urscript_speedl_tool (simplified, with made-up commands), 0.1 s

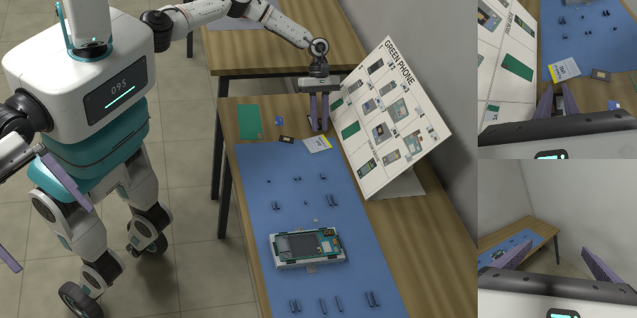R -242 678 402, 70 49 -53, -67 19 -72, 128. L 364 1087 1098, 12 78 -61, -98 0 -20, 23. Base. Camera 1102, 7 75 65, 100 -9 0

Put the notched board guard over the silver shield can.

right: speedl(in_tool([0.000, 0.000, 0.000, 0.00, 0.00, 0.00]), a=5)
right: rq_move(0)
left: speedl(in_tool([-0.025, -0.011, -0.020, 0.21, 0.01, -0.28]), a=5)
left: rq_move(208)
set_base([0.000, 0.000, 0.00])
